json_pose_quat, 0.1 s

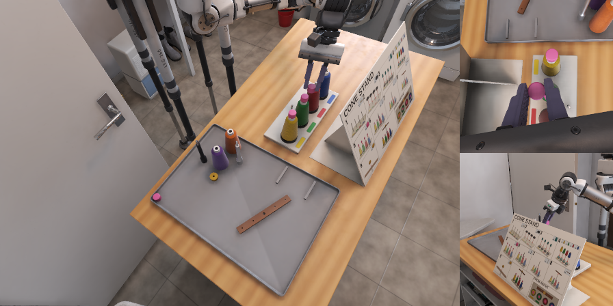R 680 86 217, 26 -43 -86, -86 -51 0, 23. Base. Camera 1020 -397 820, -45 23 -86, 60 79 -11
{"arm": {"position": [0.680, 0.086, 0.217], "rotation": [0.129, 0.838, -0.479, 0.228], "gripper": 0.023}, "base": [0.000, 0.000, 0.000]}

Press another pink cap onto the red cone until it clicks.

{"arm": {"position": [0.656, 0.130, 0.213], "rotation": [0.126, 0.843, -0.470, 0.229], "gripper": 0.000}}
